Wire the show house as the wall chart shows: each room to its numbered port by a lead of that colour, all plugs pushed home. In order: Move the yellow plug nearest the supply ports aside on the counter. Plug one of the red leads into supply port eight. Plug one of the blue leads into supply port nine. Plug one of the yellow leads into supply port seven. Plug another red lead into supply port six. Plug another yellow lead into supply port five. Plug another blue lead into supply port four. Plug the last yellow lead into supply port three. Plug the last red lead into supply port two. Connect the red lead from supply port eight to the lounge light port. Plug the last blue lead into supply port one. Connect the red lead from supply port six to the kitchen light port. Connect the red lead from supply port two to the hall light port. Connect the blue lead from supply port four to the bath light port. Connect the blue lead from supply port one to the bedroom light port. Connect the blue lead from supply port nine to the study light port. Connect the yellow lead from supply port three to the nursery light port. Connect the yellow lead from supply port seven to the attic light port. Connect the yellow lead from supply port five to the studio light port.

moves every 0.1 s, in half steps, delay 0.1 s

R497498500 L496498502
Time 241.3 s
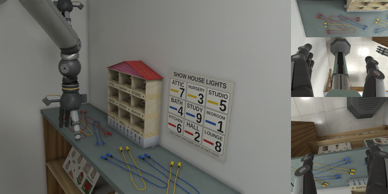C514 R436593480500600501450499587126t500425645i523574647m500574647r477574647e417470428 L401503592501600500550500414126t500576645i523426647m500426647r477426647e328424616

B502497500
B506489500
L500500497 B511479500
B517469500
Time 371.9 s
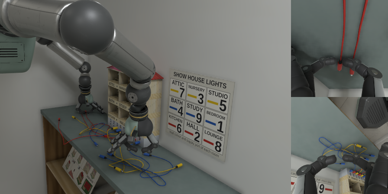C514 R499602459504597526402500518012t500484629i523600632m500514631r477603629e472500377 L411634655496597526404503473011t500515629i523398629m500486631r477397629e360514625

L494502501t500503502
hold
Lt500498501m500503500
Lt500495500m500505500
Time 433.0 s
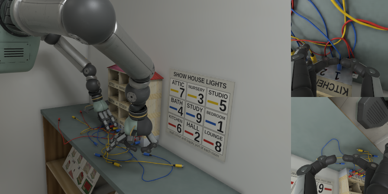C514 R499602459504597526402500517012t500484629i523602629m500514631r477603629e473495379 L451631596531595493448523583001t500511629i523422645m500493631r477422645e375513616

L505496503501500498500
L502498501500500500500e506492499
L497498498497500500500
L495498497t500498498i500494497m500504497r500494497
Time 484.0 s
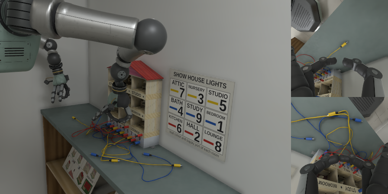C514 R476598521498598520405492531000t500491629i523603629m500506631r477603629e503505441 L388602624526597495517501599011t500516629i523398629m500486631r477397629e306495616

R529498518498556503500t500502498i500497502m500495497r500497503
R511498508499524502500i500495504r500495504
Ri500495504r500495504
Rt500502499i500495504r500496503
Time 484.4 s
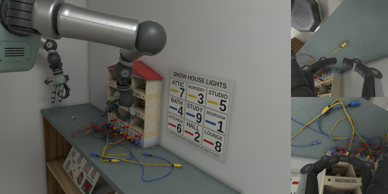C514 R481598524501598519416491554000t500491629i523598633m500505631r477598633e503506444 L388602624526597495517501599011t500516629i523398629m500486631r477397629e306495616

Ri500495504m500496498r500496503
R498498496500494500500t500500499i500499501m500499498r500498502
R492498494500486500500t500496500i500504497m500504500r500503498
R484500488501470498500t500493500i500507494m500509500r500506495
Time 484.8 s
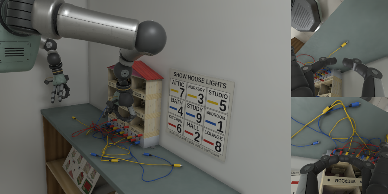C514 R480598523501598519413491549000t500490629i523596635m500506630r477597634e503506443 L388602624526597495517501599011t500516629i523398629m500486631r477397629e306495616

R476500483502452497500i500507494m500509500r500506495
R468498480504440498500t500496500m500506500
R463498479504430498500
R463500479504426498500
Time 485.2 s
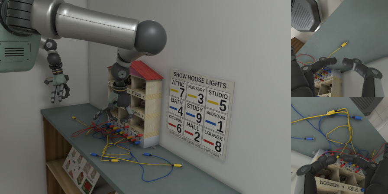C514 R473598519494598520401493507012t500485629i523602629m500514631r477602630e503506440 L388602624526597495517501599011t500516629i523398629m500486631r477397629e306495616

R465502477504426498500e500492493
R462512478506426499500
R462528478504426501500
R462552478504426501500
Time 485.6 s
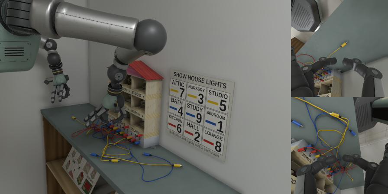C514 R465601515484597517412494452012t500484629i523603629m500514631r477602629e503506438 L388602624526597495517501599011t500516629i523398629m500486631r477397629e306495616

R462572478504426501500
R465580480504432501500
R471578482503440502500e494532533
R479558485503456502500
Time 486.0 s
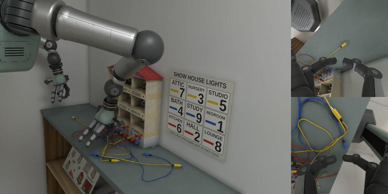C514 R457618511476597509448495415012t500484629i523603629m500514631r477602629e502514444 L388602624526597495517501599011t500516629i523398629m500486631r477397629e306495616

R487536491503472500500
R493516495503488500500
R498504496500496500500
hold
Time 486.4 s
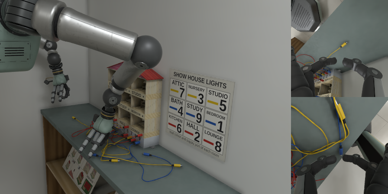C514 R455623510475597507460496409012t500484629i523603629m500514631r477602629e501516446 L388602624526597495517501599011t500516629i523398629m500486631r477397629e306495616

hold
R494504498500502500500t500499500m500501500
R488510499500504500500t500498500m500502500
R484518498500506500500
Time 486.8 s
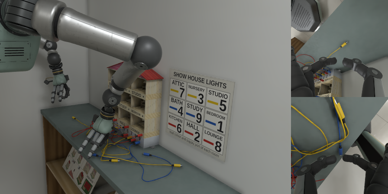C514 R454625510475597507458496409014t500484628i523603629m500515631r477602629e501517447 L388602624526597495517501599011t500516629i523398629m500486631r477397629e306495616

R481526499503508500500
R486532500
R494534498500502500500
R497526498
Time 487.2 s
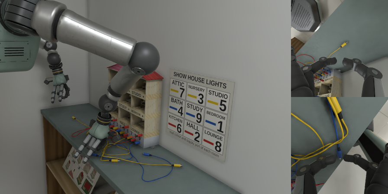C514 R451631510475596509455496411016t500483628i523603629m500516631r477602629e499522448 L388602624526597495517501599011t500516629i523398629m500486631r477397629e306495616

R501518498
R505508496
R509502491
R509502491
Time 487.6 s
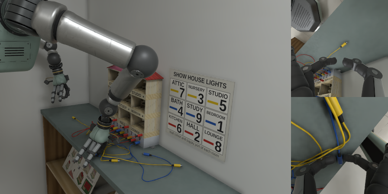C514 R452634510475596509455496411016t500483629i523603629m500516631r477602629e499523447 L388602624526597495517501599011t500516629i523398629m500486631r477397629e306495616

R507504493
R503504495
R501506498
hold
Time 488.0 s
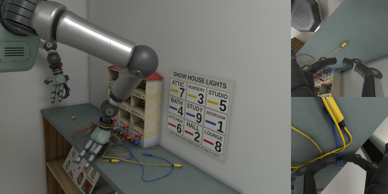C514 R453635509475596509455497411015t500483628i523603629m500516630r477602629e499523447 L388602624526597495517501599011t500516629i523398629m500486631r477397629e306495616

Rt500499502
hold
Rm500500501
Rt500500502m500499501
Rt500504502m500496501
hold
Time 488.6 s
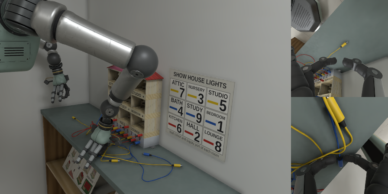C514 R453635509475597509455497411014t500484628i523603629m500516630r477602629e499523447 L388602624526597495517501599011t500516629i523398629m500486631r477397629e306495616

Rm500495500
Rt500503501m500495500
Rt500503501m500495500
Rm500495500
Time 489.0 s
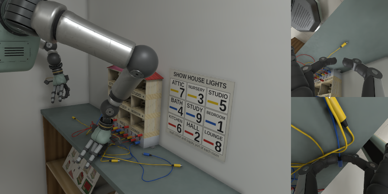C514 R453635510476597509455497411005t500488628i523603629m500510630r477602629e499523447 L388602624526597495517501599011t500516629i523398629m500486631r477397629e306495616

Rt500500499i500499501m500497499
Rt500502499i500496504m500494497r500497503
R497506493i500494505r500494505
Rt500503499i500494505r500492506
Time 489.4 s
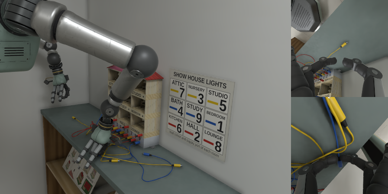C514 R453635510476597509455497411004t500487628i523601631m500509630r477601631e499523447 L388602624526597495517501599011t500516629i523398629m500486631r477397629e306495616

R499500494i500494505r500494505
R499496494i500494505r500494505
R499486494i500493505r500493505
R500478497i500497502m500497499r500498502
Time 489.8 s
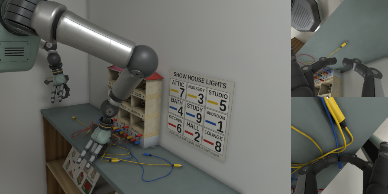C514 R453634509475597509455496411003t500488628i523594637m500508630r477593637e499523446 L388602624526597495517501599011t500516629i523398629m500486631r477397629e306495616

R498480499t500502500i500501499r500501499
R498486499i500501499r500502498
hold
Rt500502499r500499500
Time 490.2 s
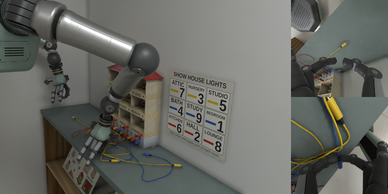C514 R453631509475597509455497411003t500488629i523592638m500508630r477592638e499521446 L388602624526597495517501599011t500516629i523398629m500486631r477397629e306495616

R500498497i500499501
hold
hold
Ri500501499
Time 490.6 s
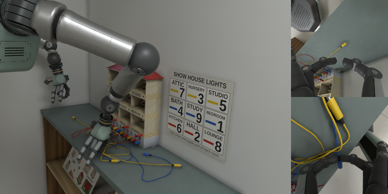C514 R453631509475597509455496411003t500488629i523591638m500508631r477591638e499521446 L388602624526597495517501599011t500516629i523398629m500486631r477397629e306495616

R498500503500502500500
R491498513500506500500
R482496529500512500500i500499500
R467494553501520498500e495510548
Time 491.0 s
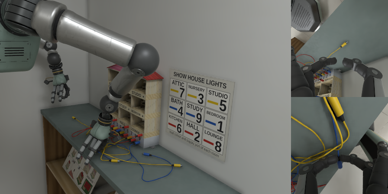C514 R451630513476596510451496413003t500488629i523592638m500508630r477591638e499522449 L388602624526597495517501599011t500516629i523398629m500486631r477397629e306495616

R457490570501526498500
R452484579500528500500
R459474572500528500500
R473458549500524500500
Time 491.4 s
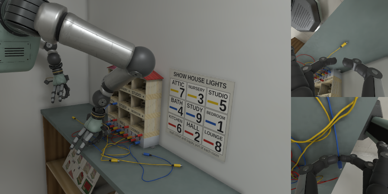C514 R442627529478597514434496425003t500488629i523590638m500508630r477591638e496526463 L388602624526597495517501599011t500516629i523398629m500486631r477397629e306495616

R493440527501524498500
R518422506498532499500
R539414493497544500500
R553420488497558500500
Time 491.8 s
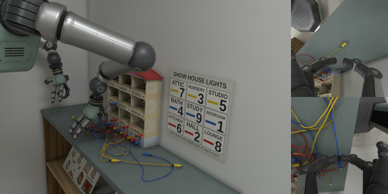C514 R445611532483597518417496444003t500488629i523590638m500508630r477591638e499519461 L388602624526597495517501599011t500516629i523398629m500486631r477397629e306495616

R561434487494568501500e518458468
R564452489494572501500e512468472
R566472490494574501500e509480474
R567488489495574504500e505488476
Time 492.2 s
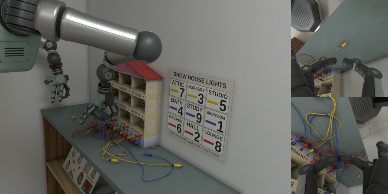C514 R459600530493598521400494496003t500488629i523590638m500508630r477591638e502512454 L388602624526597495517501599011t500516629i523398629m500486631r477397629e306495616

R567496489495572504500i500499501m500496498r500499501
R567498489496572502500
R567498489498572503500r500498501
R566500490498570503500
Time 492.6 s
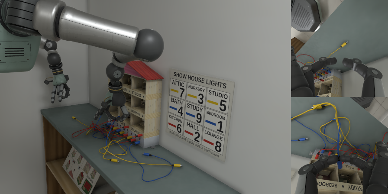C514 R475600529501598519413491549002t500488629i523590639m500508630r477590639e502512449 L388602624526597495517501599011t500516629i523398629m500486631r477397629e306495616

R565500495498564503500
R557502499500548503500
R547502504500534503500
R533502506500518500500
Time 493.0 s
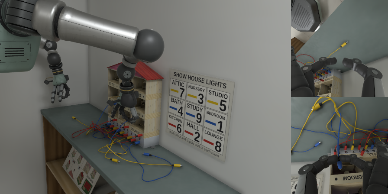C514 R488601529505598517439490578002t500488629i523589639m500508630r477588639e502512448 L388602624526597495517501599011t500516629i523398629m500486631r477397629e305495616

R520502507500506500500
R509502504i500501500m500497499r500502499
R503500502
hold
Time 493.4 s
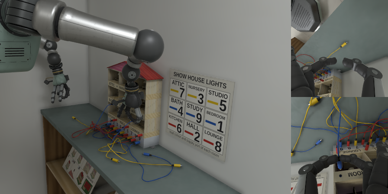C514 R491601530506598516441490580003t500488629i523591639m500508631r477590638e502512449 L388602624526597495517501599011t500516629i523398629m500486631r477397629e305495616

Ri500502498
hold
hold
R500500497i500499500m500497498
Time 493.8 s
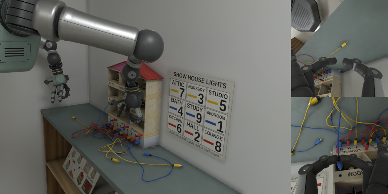C514 R491601530506598517441490580003t500488629i523592637m500508631r477590638e502512449 L388602624526597495517501599011t500516629i523398629m500486631r477397629e305495616

hold
R500496497
R498492496
R497486493
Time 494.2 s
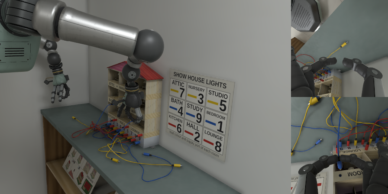C514 R491601530506598517441490580002t500488629i523590638m500508630r477590638e502512449 L388602624526597495517501599011t500516629i523398629m500486631r477397629e305495616

R497482493
R499486494
R501490496
hold
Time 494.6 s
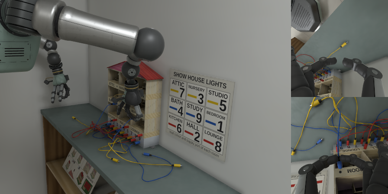C514 R490598529506598517441490580002t500488629i523590638m500508630r477590638e502511448 L388602624526597495517501599011t500516629i523398629m500486631r477397629e305495616

hold
hold
R501498498
R503496500503500500500
R508498503e500494503
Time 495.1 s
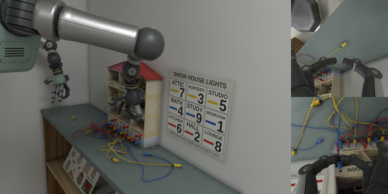C514 R491597530506598517441489580002t500488629i523590638m500508630r477590638e502510448 L388602624526597495517501599011t500516629i523398629m500486631r477397629e305495616

R510502503
R510502503
R504502501
hold
